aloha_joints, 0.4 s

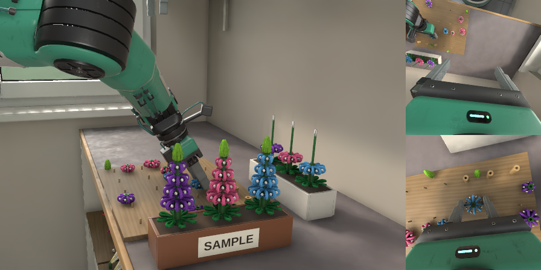R joints 93 45 -116 108 -129 58 81, 644 -229 39, 50 -2 -86, -2 -100 1, 48. L joints 118 18 -91 72 -67 104 -123, 626 62 431, 0 0 -100, 0 100 0, 110. Torso joints 602. Base. Camera 315 -996 358, 38 89 -25, 92 -39 2
[2.055, 0.309, -1.594, 1.263, -1.163, 1.823, -2.140, 1.00, 1.626, 0.783, -2.023, 1.883, -2.243, 1.012, 1.405, 0.43, 0.602, 0.000, 0.000, 0.000]

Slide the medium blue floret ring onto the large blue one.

[2.058, 0.306, -1.593, 1.256, -1.162, 1.827, -2.143, 1.00, 1.750, 0.828, -2.020, 1.832, -2.067, 1.001, 1.231, 0.34, 0.599, 0.000, 0.000, 0.000]
